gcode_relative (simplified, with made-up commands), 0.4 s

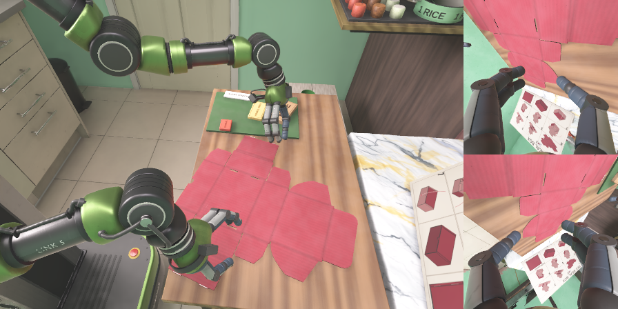R 574 -42 123, 52 42 -74, 5 85 52, 65, tips 0 -41 145, 12 40 147, -12 40 147. L 692 282 118, 13 -65 -74, 50 69 -52, 50, tips 0 34 146, 12 -33 147, -12 -33 147. Base. Camera 599 -277 663, -5 66 -75, 100 7 -1

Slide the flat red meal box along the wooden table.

T1 G91 G1 X0.0 Y0.1 Z-28.3 A0.0 B0.0 C0.0 S65.2
T2 G91 G1 X-0.7 Y-0.4 Z-28.0
